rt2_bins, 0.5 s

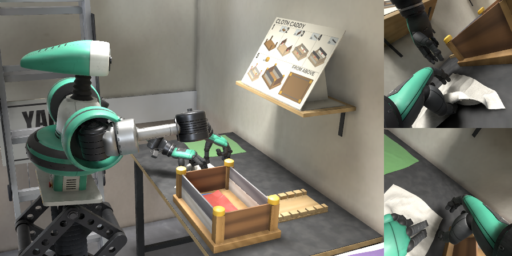R 577 41 913, 1 4 -100, 100 -1 1, 58, tips 15 10 124, 24 83 125, 6 84 125, -10 40 66, -22 39 60. L 514 98 832, 38 -26 -89, -72 52 -46, 58, tips 14 -10 124, 24 -83 125, 6 -84 125, -10 -40 66, -21 -39 60. Base. Camera -191 -1497 1660, 37 87 -34, 92 -39 2

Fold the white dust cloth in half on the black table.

0 128 128 128 128 128 128 100 128 128 128 128 128 128 128 128 128 128 128 128 128 128 128 132 143 149 131 139 140 101 127 128 128 128 128 128 128 128 128 128 128 128 128 128 128 128 128 128
